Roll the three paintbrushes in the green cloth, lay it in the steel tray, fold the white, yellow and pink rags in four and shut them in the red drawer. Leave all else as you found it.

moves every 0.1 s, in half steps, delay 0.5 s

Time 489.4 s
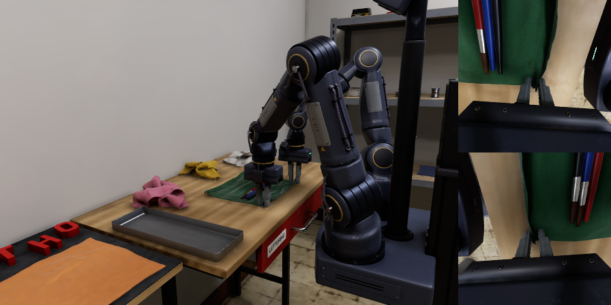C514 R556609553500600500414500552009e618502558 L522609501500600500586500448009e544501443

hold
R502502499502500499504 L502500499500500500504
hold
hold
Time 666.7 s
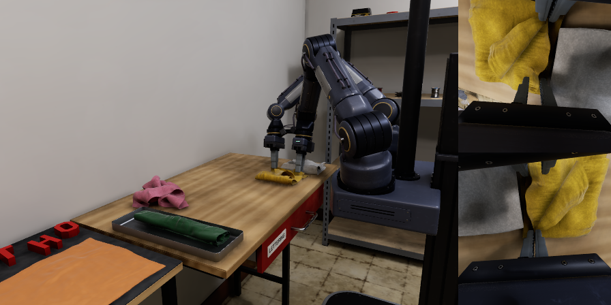C514 R543606590495596471450473418003e605500620 L565606574484595474549531581020e572492537

L477472472511530495500
L467476465511532495500
L463482463511532495500
L467486465511532495500
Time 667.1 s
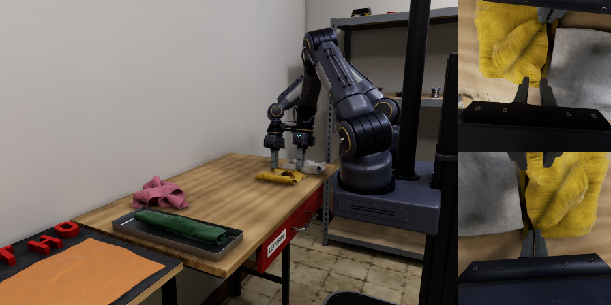C514 R543606590495596471450473418003e605500620 L566599575487597479551525583020e571487531

L469492471507528493500
L471498477503524493500
L472502478500522493500
L475502479501522492503
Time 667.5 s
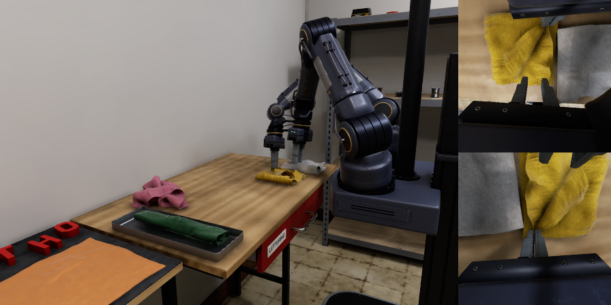C514 R543606590495596471450472418003e605500620 L561594570487599490568516572025e565480520

L476502480503522493500
L474504482501522494500
L474508484501522494500
L476510488503522493500
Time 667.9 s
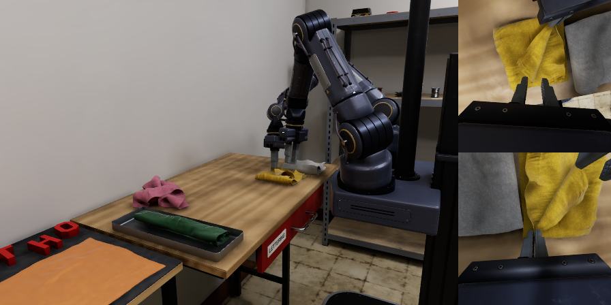C514 R543606590495596471450473418003e605500620 L554592564491600498582509556025e558478510

L486506491501514494500
L495502496
hold
hold
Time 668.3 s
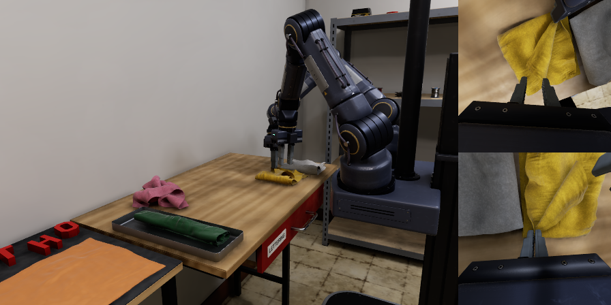C514 R543605590495596471450473418003e605500620 L548593560496600500591504542028e552479505

hold
hold
R500500497500500500516
hold
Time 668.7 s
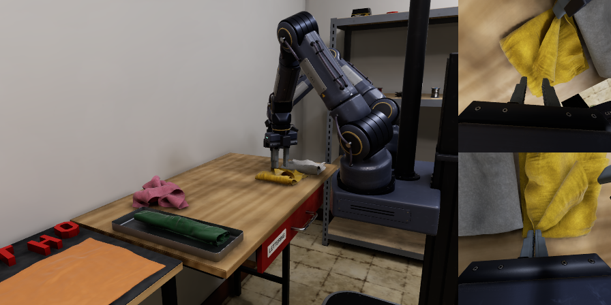C514 R543605590495596471450473418003e605500620 L544595558500600500595500532028e547480502

hold
hold
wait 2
R502498499
hold
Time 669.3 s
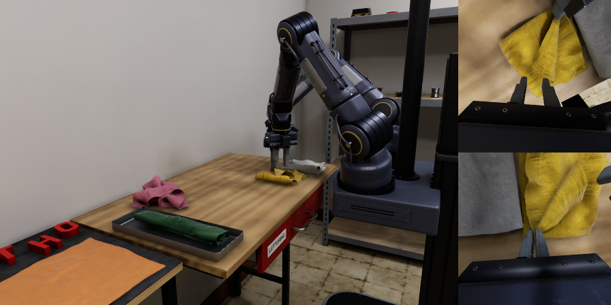C514 R543606590495596471450473418018e605500620 L544595558500600500595500532028e547480502

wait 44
R501486502
R504472505
R505466506
R504468509500502500500 L502498499501500502503
R502470513502512496500
R500470517505522494503 L502500499500500500500
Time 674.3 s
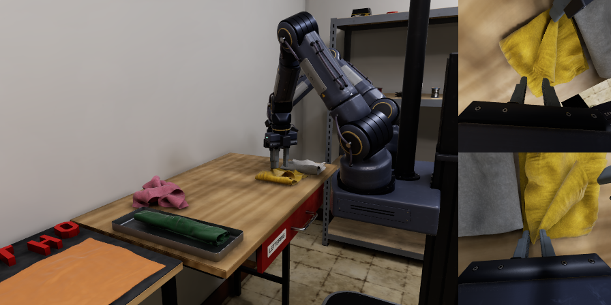C514 R543606590495596471450473418019e605500620 L544595558500600500595500532028e547480502

R499468523507526493500 L499500506501504494500
R497470527506526491500 L497500517503510490500
R496472532506528491500 L498500524503512490500
R494472536507528493500 L498502528503512490500
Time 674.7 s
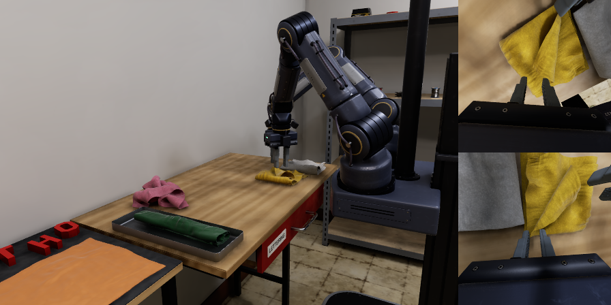C514 R543599592495596471450473418019e609497620 L544595558500600501595500532028e547480502

R493472542507526493500 L497508530503510488500
R491472549506528491500 L498514531503510488500
R489474553506528491500 L499520526502508489500
R488474551507524493500 L501522519502508489500
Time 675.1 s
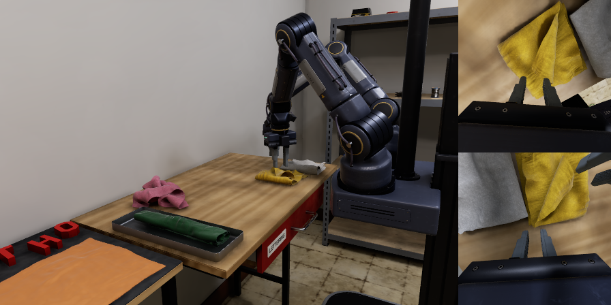C514 R543593597495597476434479427022e611493617 L544595560503600501596497529031e545482503

R493484532504514495500 L499524508
R500494510 L501526502502502499500
R503498500502502499500 L502528499
L502526499
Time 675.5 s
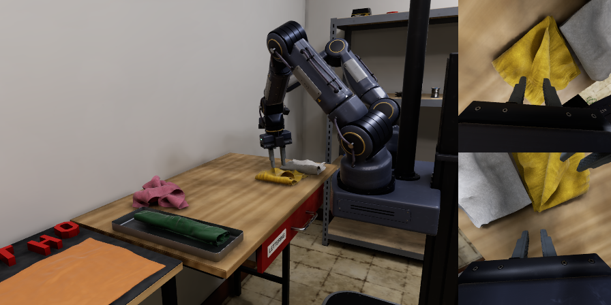C514 R541587606497598481420486442022e611491615 L543596567512599503597488521031e539487506

L500516497500500500497
L500506497500500500509
hold
hold
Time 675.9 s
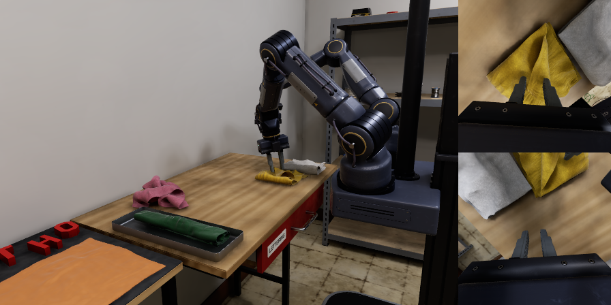C514 R539584613499599484413491452022e610491614 L543602569517599503597483517031e535492509

L502498499
hold
hold
hold
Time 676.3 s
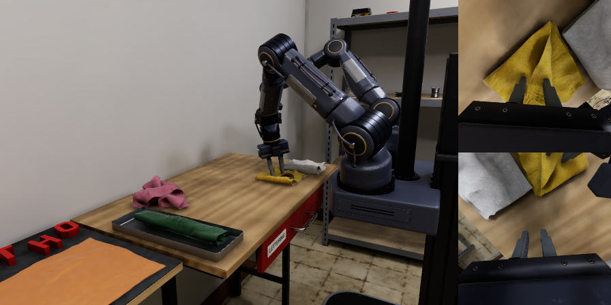C514 R539584614499599485413492452022e610491614 L543606569517599503597483517031e535494511

L502498499500500500494
L504500499
L507500500
hold
L504500499
L504500499500500500494
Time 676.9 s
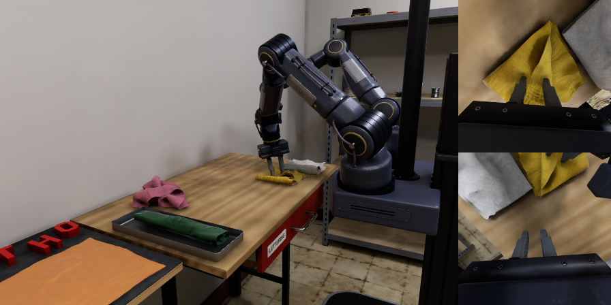C514 R539584613499599485413492452022e610491614 L543606569517599503597483517030e535494511

hold
L503498498500500500494
hold
L502498499501500502496
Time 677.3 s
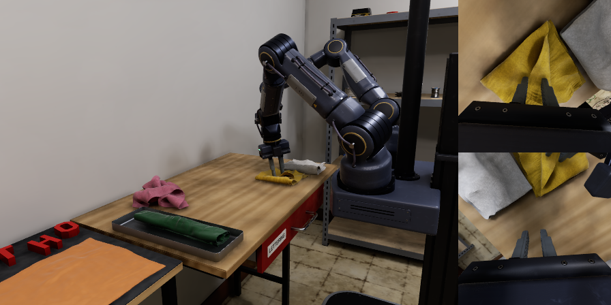C514 R539584614499599485413492452022e610491614 L544606570517599503597483517024e535494511

hold
L499500498500500500497
hold
L502498499
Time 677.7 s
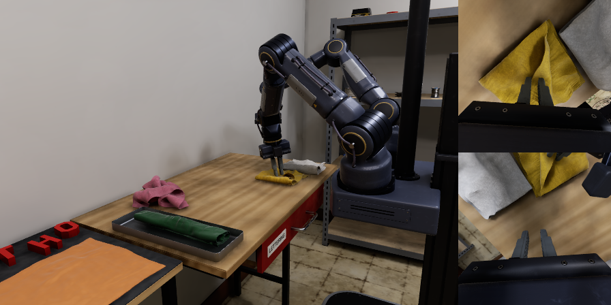C514 R539584613499599485413492452022e610491614 L544606570517599503597483517012e535494511

hold
hold
hold
hold
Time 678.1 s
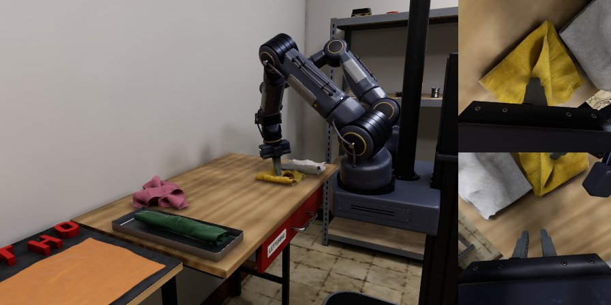C514 R539584613499599485413492452022e610491614 L544606570516599503597483517000e535494512

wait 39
L500498497500500510510
L502494496498500518521
L504492499496500522500
L503494498496500522500
L502502496498500514500
L502508496
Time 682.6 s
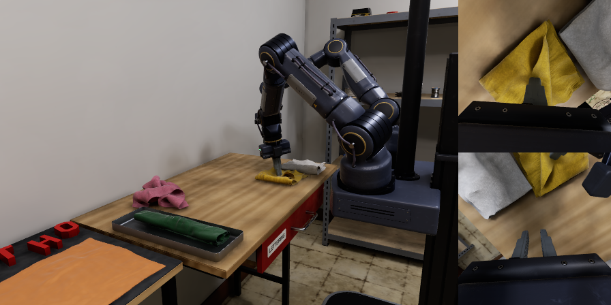C514 R539584613499599485413492452022e610491614 L544606570517599503597483517000e535494512

L500512497
L500512497
hold
hold
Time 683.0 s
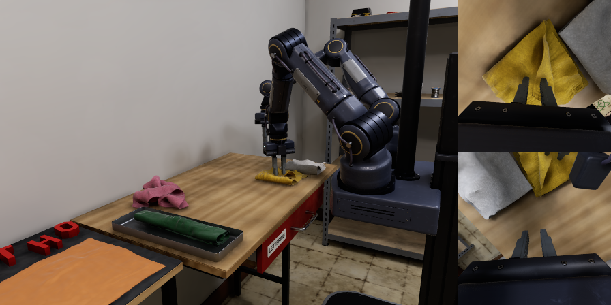C514 R539584614499599485413492452022e610491614 L545605570502600501599498517021e544489516

L502500499500500500495
hold
hold
hold
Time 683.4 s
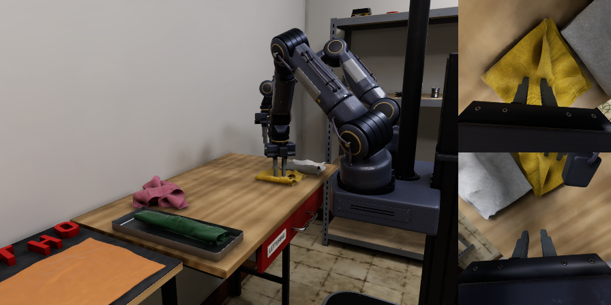C514 R539584614499599485413492452022e610491614 L545608569500600500599500517021e544490517

L500500497500500500497
hold
L500500497500500500496
hold
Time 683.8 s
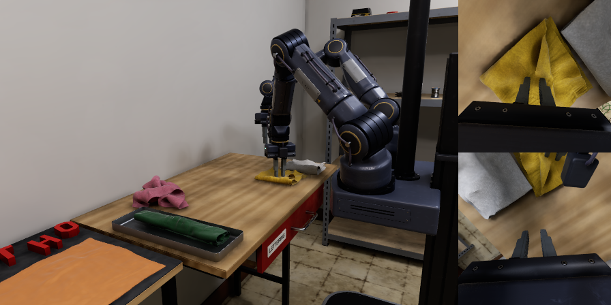C514 R539584614499599485413492452022e610491614 L545608569500600500599500517016e544490518

L500500497501500502497
hold
L500500497500500500497
hold
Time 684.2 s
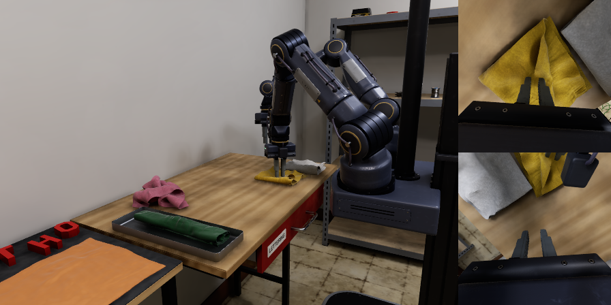C514 R539584614499599485413492452022e610491614 L545608569500600500599500517009e544490518

hold
hold
L505480504500496503500
L511464509499492506500
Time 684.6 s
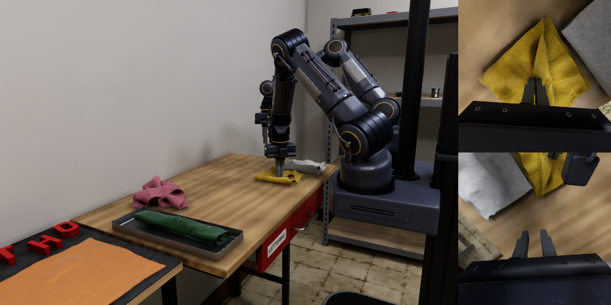C514 R539584614499599485413492452022e610491614 L545608569499600501599500517001e545490518

L517460513499490508500
L518468512499490508500
L522476514497488510500
L523482515497486510500
L526488516497484510500
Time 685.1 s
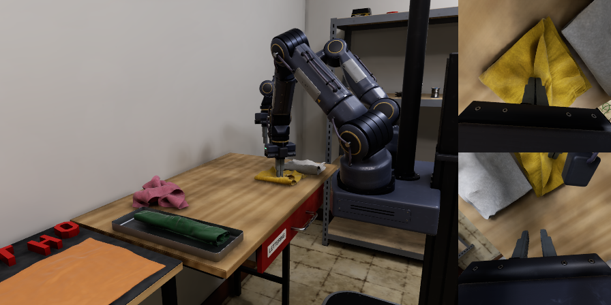C514 R539584614499599485413492452022e610491614 L545607569499600500598501518001e545489517

L529492516497484512500
L527500513495482514500
L525506514495482514500
L523514511495482511500
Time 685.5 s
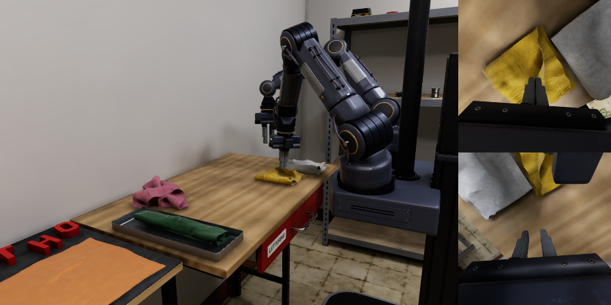C514 R539584613499599485413492452022e610491614 L549600572493600499596507526001e553485518

L521520509495482511500
L514514505
L506504501500498503500
L500498497
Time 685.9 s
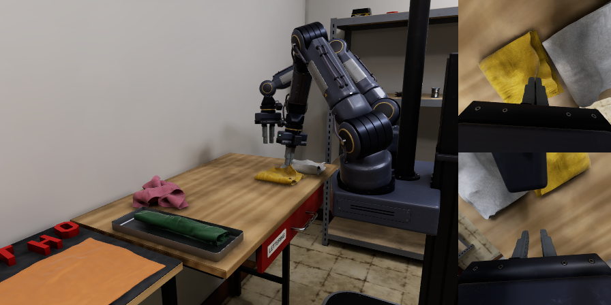C514 R539584614499599485413492452022e610491614 L555598576485599494591516537001e562485524

hold
L502500499500498500500
L504506499496488505500e505512516
L508512501493478510500
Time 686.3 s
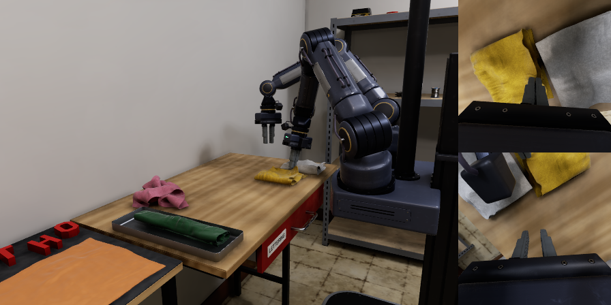C514 R539584614499599485413492452022e610491614 L559602579479597489585524547001e569488532

L510512503491474511500
L508510501491472511500
L504508499491472511500
L504504499491474511515
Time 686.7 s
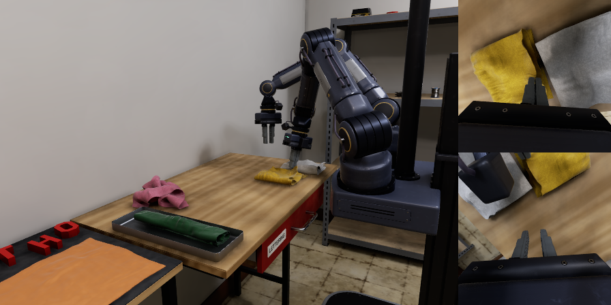C514 R539584614499599485413492452022e610491614 L559602579478597488585525547001e569488532

L502500499496484508500
hold
L500500497500500500500
hold
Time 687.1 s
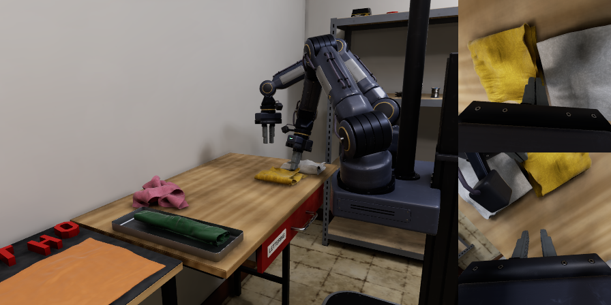C514 R539584614499599485413492452022e610491614 L560604579474594478572534560001e574492538

hold
hold
hold
L506490505503500498500
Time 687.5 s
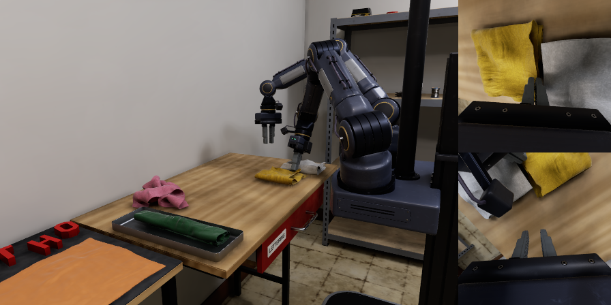C514 R539584614499599485413492452022e610491614 L561605580472591471562541567008e577495542

L513480511506500495503
L510472507508500494500
L505470504507502493504
L499468498509508489500
L495464494514516485503
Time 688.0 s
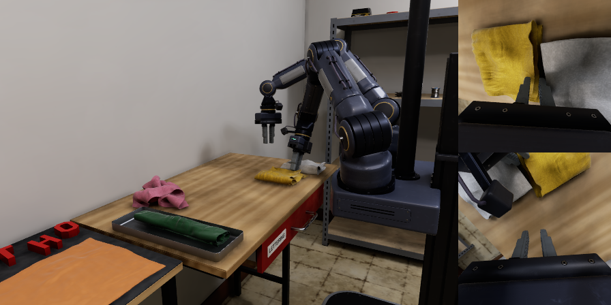C514 R539584614499599485413492452022e610491614 L561605580472591471563540567016e577496542

L491460487515520484500
L484458482514520482500
L478452476514520482500
L474452474513518483500
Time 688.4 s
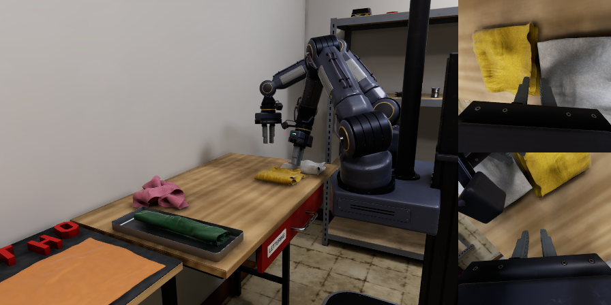C514 R539584614499599485413492452022e610491614 L563599582477594476565533568020e575492538

L484468482509510489500
hold
L502500499500500500500
hold
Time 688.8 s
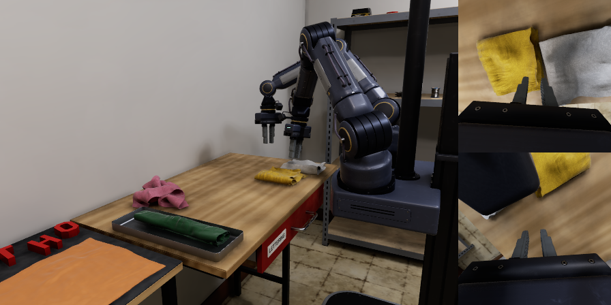C514 R539584614499599485413492452022e610491614 L560591579487599490578517560022e567484527

hold
L500498497
B500503500
B500512500
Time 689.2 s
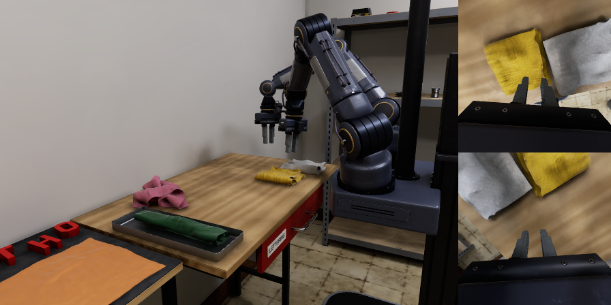C514 R539584614499599485413492452022e610491614 L557585576493600496583508556022e561480516

B500525500
B500538500
B500549499
B500556499
B499561499
